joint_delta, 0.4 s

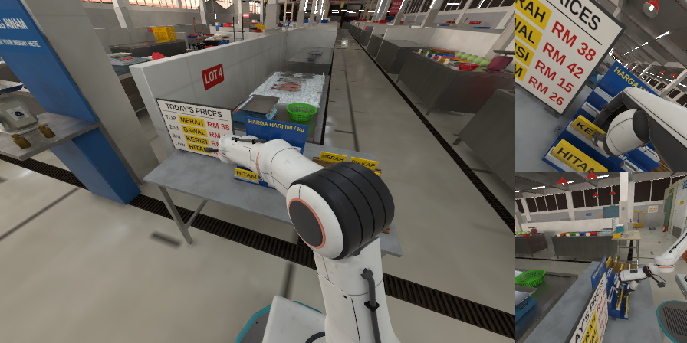R joints -49 25 91 -78 47 77, 644 461 109, 31 1 -95, 95 5 31, 3, tips 21 53 176, 34 78 178, 9 78 178, -15 61 79, -31 60 73. Torso joints 351. Base. Head 20 42. Camera 20 187 637, 70 26 -67, 34 -94 0

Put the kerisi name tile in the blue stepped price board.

R507509493502490502497t501511496i499494498m500494497r500501500l501500500 B500500500 E499500
